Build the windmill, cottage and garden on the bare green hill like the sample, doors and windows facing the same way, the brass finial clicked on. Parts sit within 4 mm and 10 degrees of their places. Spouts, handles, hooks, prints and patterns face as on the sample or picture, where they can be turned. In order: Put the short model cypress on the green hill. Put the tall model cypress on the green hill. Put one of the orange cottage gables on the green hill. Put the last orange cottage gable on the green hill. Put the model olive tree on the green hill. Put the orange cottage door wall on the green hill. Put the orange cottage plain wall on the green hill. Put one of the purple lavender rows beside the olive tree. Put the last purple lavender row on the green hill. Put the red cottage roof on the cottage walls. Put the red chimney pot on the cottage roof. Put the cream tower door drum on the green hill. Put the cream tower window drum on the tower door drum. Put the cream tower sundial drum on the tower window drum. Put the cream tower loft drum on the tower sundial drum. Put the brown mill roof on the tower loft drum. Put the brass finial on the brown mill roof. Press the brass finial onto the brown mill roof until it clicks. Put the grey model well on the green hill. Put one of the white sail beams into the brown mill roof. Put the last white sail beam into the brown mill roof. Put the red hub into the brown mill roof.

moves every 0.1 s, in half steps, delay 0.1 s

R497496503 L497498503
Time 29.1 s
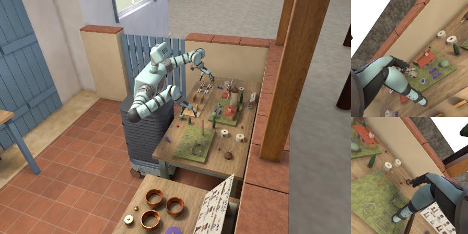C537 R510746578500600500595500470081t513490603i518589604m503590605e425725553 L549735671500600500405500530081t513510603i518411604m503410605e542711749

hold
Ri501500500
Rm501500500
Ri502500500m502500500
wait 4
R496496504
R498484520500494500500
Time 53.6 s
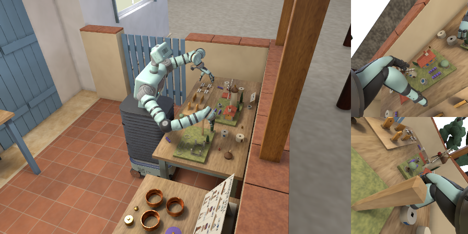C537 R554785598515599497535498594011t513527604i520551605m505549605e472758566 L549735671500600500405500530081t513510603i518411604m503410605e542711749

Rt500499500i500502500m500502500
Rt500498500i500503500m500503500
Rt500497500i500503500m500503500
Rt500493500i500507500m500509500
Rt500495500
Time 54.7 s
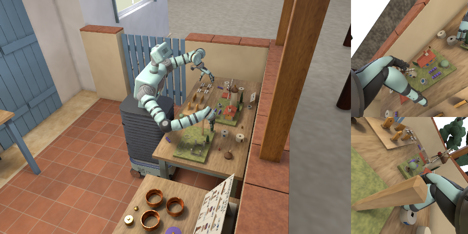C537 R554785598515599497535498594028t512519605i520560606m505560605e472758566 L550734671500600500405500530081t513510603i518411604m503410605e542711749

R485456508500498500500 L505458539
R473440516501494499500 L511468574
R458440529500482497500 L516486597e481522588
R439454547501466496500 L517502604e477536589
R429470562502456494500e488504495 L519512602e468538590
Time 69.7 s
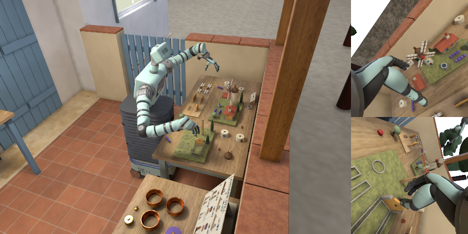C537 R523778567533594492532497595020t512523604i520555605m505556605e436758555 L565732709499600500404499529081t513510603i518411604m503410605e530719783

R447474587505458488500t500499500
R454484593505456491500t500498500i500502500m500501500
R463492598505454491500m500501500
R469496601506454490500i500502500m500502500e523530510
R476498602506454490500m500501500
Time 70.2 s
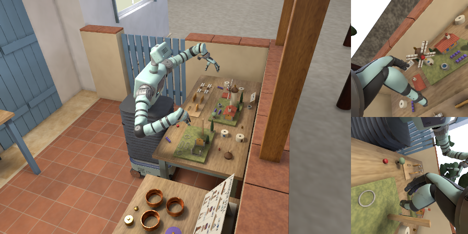C537 R511773592542590510491493599023t512521604i520557605m505557605e430759555 L565732709500600500404500529081t513510603i518411604m503410605e531719783

R485500604506454490500t501499500m500501500
R491500607505452488500i500501500m500501500
R498500605505452488500t500498500i500501500m500502500
R506502604506454490500
R515504604506454490500t500498500i500501500e596536545 L499498501
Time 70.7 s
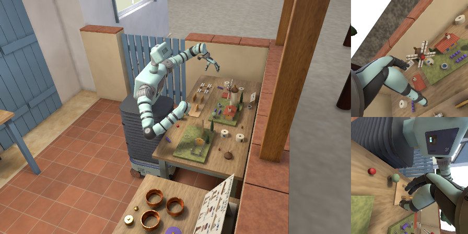C537 R509773622542585532449492586027t513520604i520559605m505559605e444766559 L565732709500600500404500529081t513510603i518411604m503410605e531719783

R523506603505454488500i500501500e601534558
R531508600505456488500i500501500m500501500e602524566
R540510597505456488500i500501500e599516572
R546514592505456488500e595510579
R553520582505460488500
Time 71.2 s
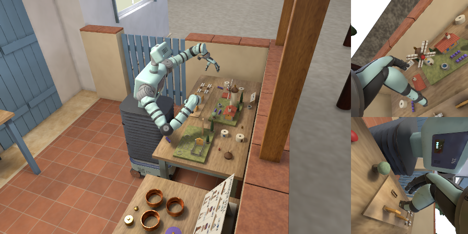C537 R518777650531579552417496556029t513519604i520560605m505561605e472773574 L565732709500600500404500529081t513510603i518411604m503410605e531719783

R552524571504468490500
R540524554501482493500
R525522535501494496500
R512512516
hold
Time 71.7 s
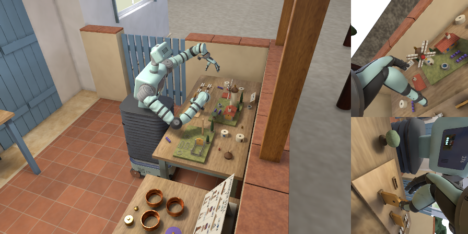C537 R529783665524577560407500537030t513519604i520560605m505561605e488774592 L565732709500600500404500529081t513510603i518411604m503410605e531719783

hold
hold
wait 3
R497498497
hold
hold
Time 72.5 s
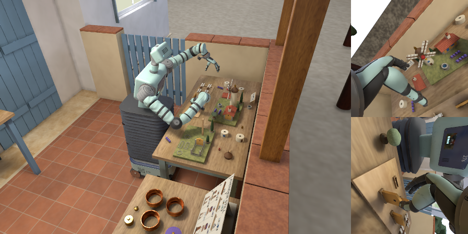C537 R530783665524577560407500538030t513519604i520560605m505561605e488775592 L565732709500600500404500529081t513510603i518411604m503410605e531719783

hold
R501510511t500502500i500499500m500499500
R507524522t500506499i500497499m500497499
R507526522t500500501i499500500m500499500
R505522518500500500500t500504500i500498500m500498500
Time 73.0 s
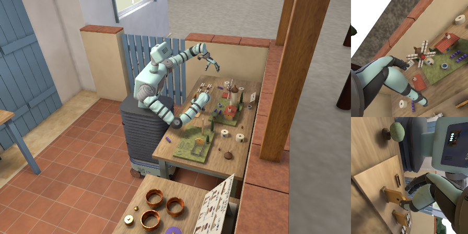C537 R531787668524576560407500538025t513522604i520559605m505559605e488776595 L565732709500600500404500529081t513510603i518411604m503410605e531719783

R504518514t500500501i500500501
R501512511t500502500i500496500m500496500
R500504506t500503499i500499500m500499500
Rt501510498i500496499m500496499
Rt500501500i500499500m500499500
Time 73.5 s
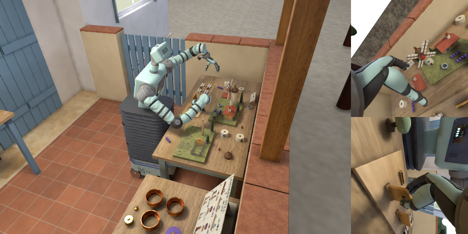C537 R532791671524577560407500538020t513524604i520557605m505556605e489779599 L565732709500600500404500529081t513510603i518411604m503410605e531719783

R496498499t500503499i500498499m500498499
Rt499498501i500500501m500499501
Rt500502501i500497501m500496501
hold
Rt500504500i500494500m500495500
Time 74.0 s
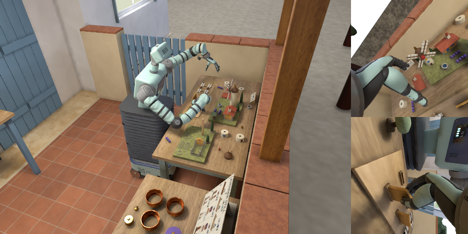C537 R532792671524577560407500538014t513527604i520554606m505553606e488779599 L565732709500600500404500529081t513510603i518411604m503410605e531719783

Rt500505500i500493500m500494500
Rt500505500i500493500m500494500
Rt500504500i500493500m500494500
Rt500502499i500496499m500498499
Rt501508497i499496498m500497498
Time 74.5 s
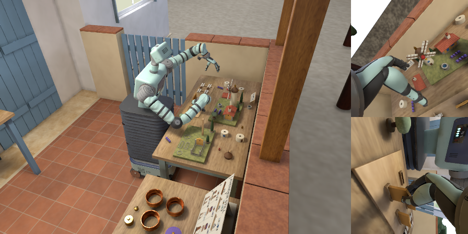C537 R532791671524577560407500538004t513530605i520547607m505547606e488779599 L565732709500600500404500529081t513510603i518411604m503410605e531719783

Rt501515494i498494496m500495496
Rt502517493i498494497m499494496
R499494499i498493497
R499484499t502515495i498492497m499493497
R499474499
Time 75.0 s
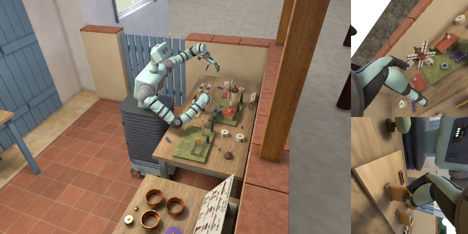C537 R532791671524577560407500538002t513533604i520547606m505547605e489779599 L565732709500600500404500529081t513510603i518411604m503410605e531719783

R497466500t501514495
R497462500
R497474497
hold
hold
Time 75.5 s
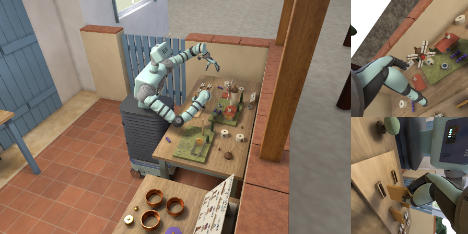C537 R532784671524577559407500538002t513532604i519547606m505547605e491774597 L565732709500600500404500529081t513510603i518411604m503410605e531719783

hold
R498476487500502500500
R495456469500506500500e499484477
R491454441500516500500
R488460417500528500500
R486466404501534501500
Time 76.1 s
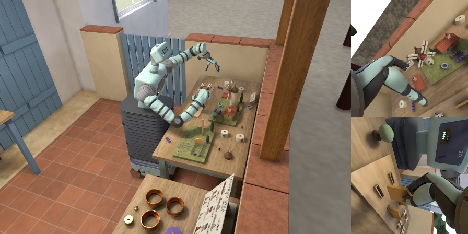C537 R531777664528577558410500544002t513532604i519547606m505547605e489772591 L565732709500600499404500529081t513510603i518411604m503410605e531719783

R487474400501534501500
R488480399500534500500
R488484399500534500500e430498443
R487486397500536500500e429500450
R487488397500536500500
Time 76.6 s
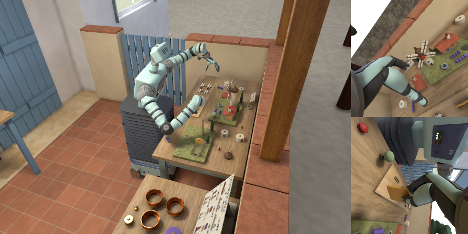C537 R529771636546576546430500571002t513532604i519547606m505547605e471770572 L565732709500600500404500529081t513510603i518411604m503410605e531719783

R488490399500536500500
R490490397500534500500
R488490399501534501500
R490492400500536500500
R491492399499536501500e447494485
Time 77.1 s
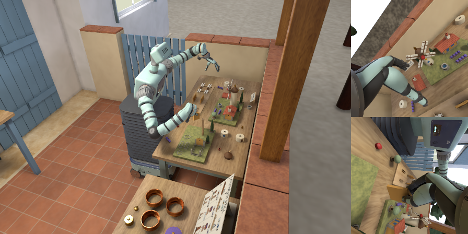C537 R526768606558576528458499591002t513532604i519547606m505547605e450768561 L565732709500600500404500529081t513510603i518411604m503410605e531719783

R491492399499536501500
R490494397500536500500
R488496399500536500500
R490498400500536500500
R491498399500536500500
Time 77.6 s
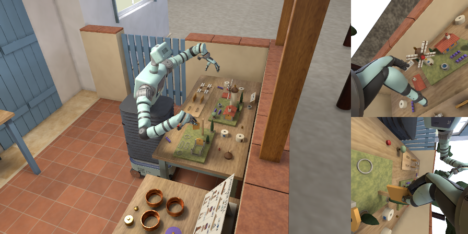C537 R523767577564576507491498600002t513532604i519547606m505547605e436765557 L565732709500600500404500529081t513510603i518411604m503410605e531719783

R491502399499538501500
R493506400499536501500e490504502
R492514404500532500500
R492522413500526500500
R494530438
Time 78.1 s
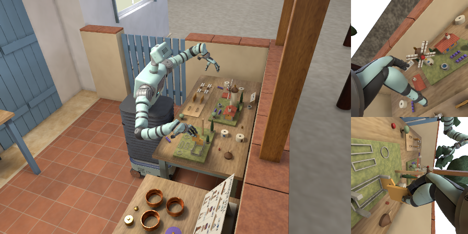C537 R520768548563576486524498597002t513532604i519547606m505547605e430765557 L565732709500600500404500529081t513510603i518411604m503410605e531719783

R497530465497506500500
R499518486
R499504499
hold
hold
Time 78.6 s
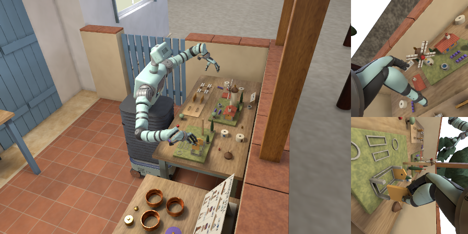C537 R519775538562576481531498595002t513532604i519547606m505547605e430767558 L565732709500600500404500529081t513510603i518411604m503410605e531719783

hold
hold
R499496504
R500496506
hold
hold
